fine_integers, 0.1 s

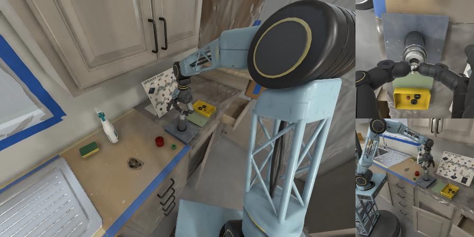R 627 291 1101, 0 0 -100, 50 86 0, 12, tips 0 -20 157, 30 94 177, 0 16 159, -30 95 177. Base. Head 10 44. Camera 21 217 1640, 71 12 -70, 17 -99 0
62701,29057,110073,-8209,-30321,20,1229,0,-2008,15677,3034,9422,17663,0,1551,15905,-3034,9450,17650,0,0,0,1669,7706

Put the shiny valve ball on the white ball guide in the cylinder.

62710,29077,109355,-8212,-30321,14,0,0,-1808,15677,3034,9411,17672,0,1251,15805,-3034,9439,17659,-5,0,3,1665,7704
